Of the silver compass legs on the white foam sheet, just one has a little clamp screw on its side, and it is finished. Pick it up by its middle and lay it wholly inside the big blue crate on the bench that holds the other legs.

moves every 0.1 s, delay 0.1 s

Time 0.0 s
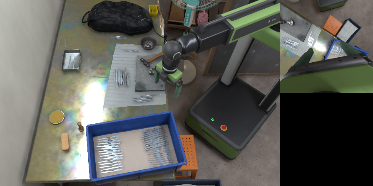C556 R529747422500600500572500431110e551680433

hold
R496500502499504501500
R489500505497511503492
R479499510493522505500
R469498516490533508493
R458496524486544510500
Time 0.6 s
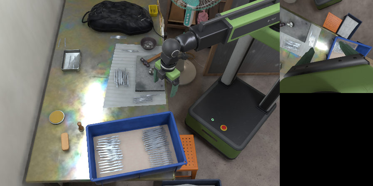C556 R525747424497600496562499422096e550680436

R451492532482554511492
R447489539478560511500
R446486546476563510493
R448483551474563508500
R450481556472563507493
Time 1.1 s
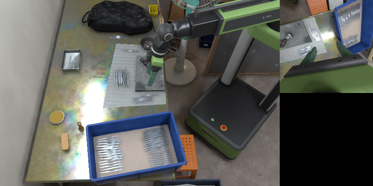C556 R506743437475595482494480402080e547680454

R454479561471562507500
R458478565470562506492
R463477569468561505500
R467477573467559504493
R472477576465558504500
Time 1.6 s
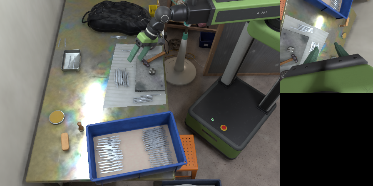C556 R489736461450584477431446452059e547680477

R477477579464557504500
R482477581463555504500
R487478583463554504500
R493479584462553504500
R498481585462552504497
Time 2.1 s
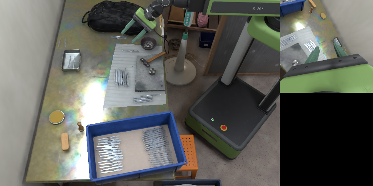C556 R481727492431571484429440538058e551680499

R504482585461550505500
R509485585460549505500
R513487579463545505500
R515491569467540504500
R514494555473532503500
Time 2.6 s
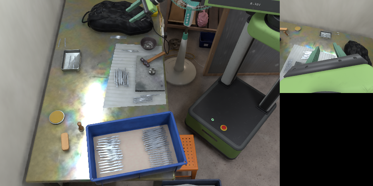C556 R483721524422562498477475594055e559680519

R512497541479524502500
R509498529486517502500
R506499518491511501500
R504500510
R502500504498503500500
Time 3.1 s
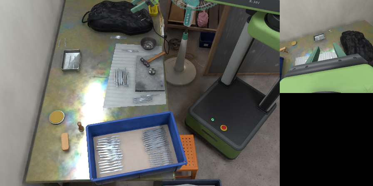C556 R487720538420560505505499600055e565680527

hold
hold
R500500500
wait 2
R500501500
R500504500e500504500
R500509500e500509500
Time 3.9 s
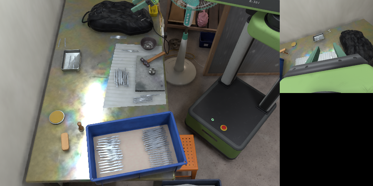C556 R488720539420560506507500600055e565680528

R500514500e500515500
R500520500e500520500
R500525500e500525500
R500530500e499528500
R500534500e498530500
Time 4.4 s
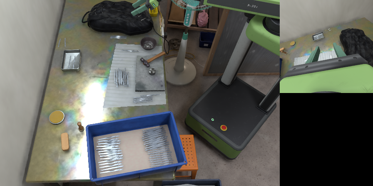C556 R488727539420560506507500600055e565685528

R500537500e497531500
R500537500e497531500
R500537500e497531500
R500535500e499531500
R500534499e499531500
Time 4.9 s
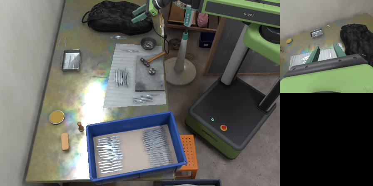C556 R488740539421562506507500600055e564698528

R499535499e499531500
R499535500e499531500
R500535500e499531500
R500535500e500531500
R500533500e501531500
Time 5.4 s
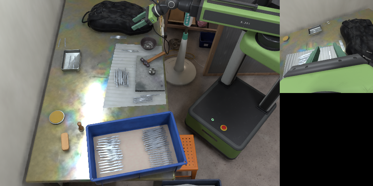C556 R488753539422562506507500600055e564710528

R500533500e500531500
R500533500e500531500
R500533500e500531500
R500535500e499531500
R500535500e499531500
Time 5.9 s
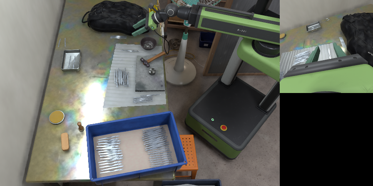C556 R488765539421561506507500600055e564722528

R500534500e499531500
R500534500e499531500
R500534500e499531500
R500534500e499531500
R500534500e499531500
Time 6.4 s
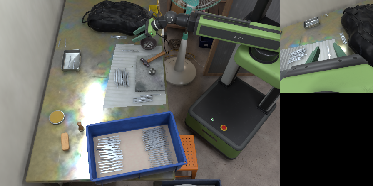C556 R488777539421562506507500600055e564735528

R500534500e499531500
R500533500e500531500
R500533500e500531500
R500531500e501531500
R500527500e502530500
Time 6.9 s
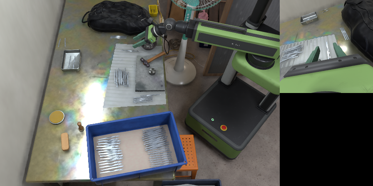C556 R488790539421561506507500600055e564747528

R500522500e502524500
R500515499e501517500
R500509499e500510500
hold
hold
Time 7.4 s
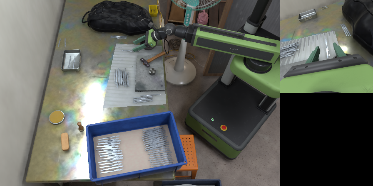C556 R488797539420560506507500600055e565756528

hold
R497502500500500499492
R494505501500501497482
R489508501500502495500
R487511501499502494491
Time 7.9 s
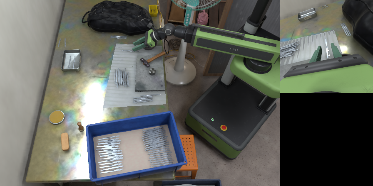C556 R487798539421561506508500600037e564757528

R486513500499502492500
R486515500499502492500
R488514501499501492500
R491512501499501493500
R494508501500501495500
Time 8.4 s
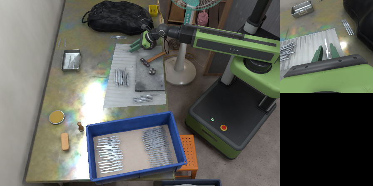C556 R482803539428569507510500600029e555757528

R496506500
R498503500500500498500
hold
hold
hold
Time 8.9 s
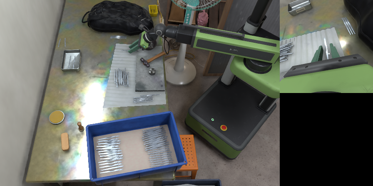C556 R481805539430571507510500599029e551757528

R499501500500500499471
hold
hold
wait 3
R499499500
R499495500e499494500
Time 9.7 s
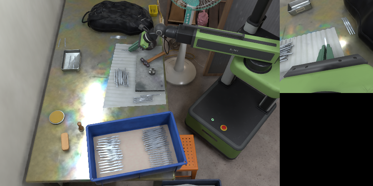C556 R481805540430571507510500599006e551757528

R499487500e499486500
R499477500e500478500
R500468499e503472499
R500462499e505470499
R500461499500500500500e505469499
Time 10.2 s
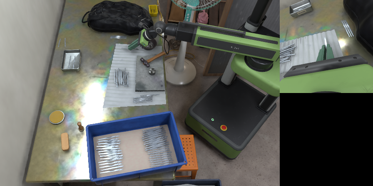C556 R480799540431572507510500599007e551751528

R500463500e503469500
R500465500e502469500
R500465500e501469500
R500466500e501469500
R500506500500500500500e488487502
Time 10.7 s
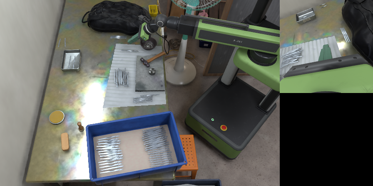C556 R480786539430571507510500599000e552739528

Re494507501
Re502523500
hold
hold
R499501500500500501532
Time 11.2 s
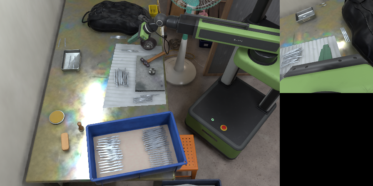C556 R480787539430571507510500599000e551739528

R498500500
R498499500
hold
hold
hold
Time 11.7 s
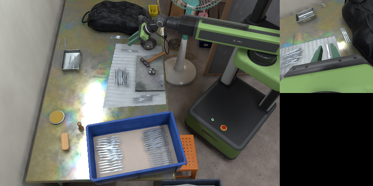C556 R480787539429571507510500599032e551740528

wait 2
R499502500
R500509500e499508500
R500518500e499517500
R500528500e498525500
R500534500e497529500
R500537500e496531500
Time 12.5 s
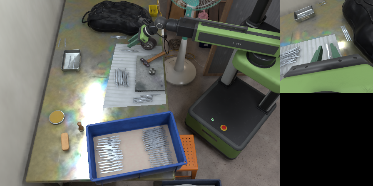C556 R480793539430571507510500599032e551744528

R500536500e498531500
R500530500e501531499
R500521500e503524499
hold
hold
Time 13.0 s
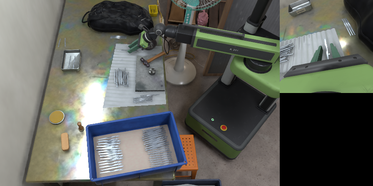C556 R480804539430571507510500599032e551756528

hold
hold
R500501500500500500496
hold
hold
R499501499500500499496
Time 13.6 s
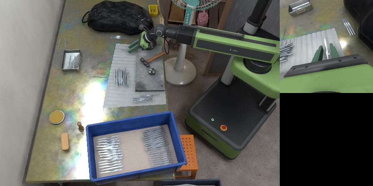C556 R480805540429570507510500599028e551758528

hold
R499501499500500499496
hold
R499501500500500500496
hold
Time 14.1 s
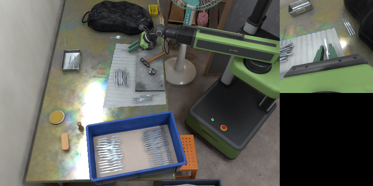C556 R480805539429570508511500599018e551758528

R499501500500500500496
hold
R499501500500500499496
hold
R499501500500500500497
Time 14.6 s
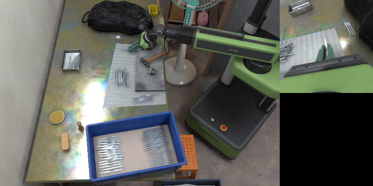C556 R480805539429570508511500599010e551758528

hold
hold
hold
R499501500500500499497
hold
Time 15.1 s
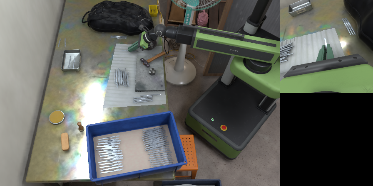C556 R480805539429570508511500599006e551758528

hold
hold
hold
R500496500e499496501
R500490500e499489501
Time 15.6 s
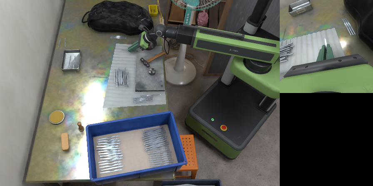C556 R480805539429570508511500599006e551758528

R500480500e500480501
R500471500500500500500e501474500
R500464500e504470500
R500462500e504469500
R500463500e503469500
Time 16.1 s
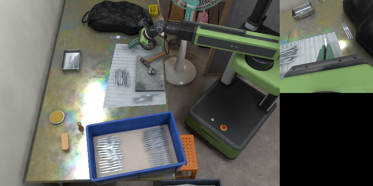C556 R480796539429570507511500599006e551750528

R499464500e502469500
R499465500e501469500
R500465500e501469500
R500465500e501469500
R500465500e501469500
